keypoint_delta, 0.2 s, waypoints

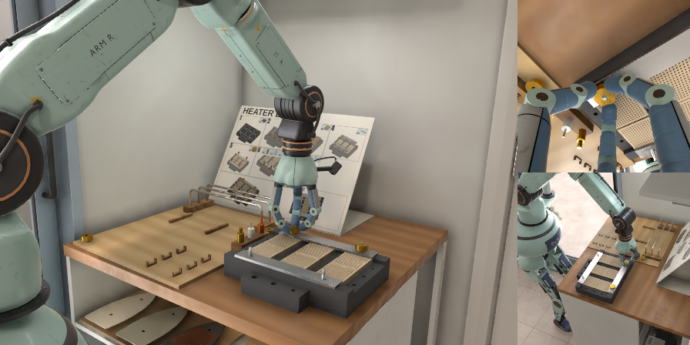R 80 337 939, 0 100 1, -18 0 -98, 21, tips 0 -17 145, 18 0 145, -13 15 147. Base. Camera 405, 0 24 97, 100 -2 0

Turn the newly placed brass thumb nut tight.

R500500500501500505499500493t500497500i503504500m495499500 B500500500
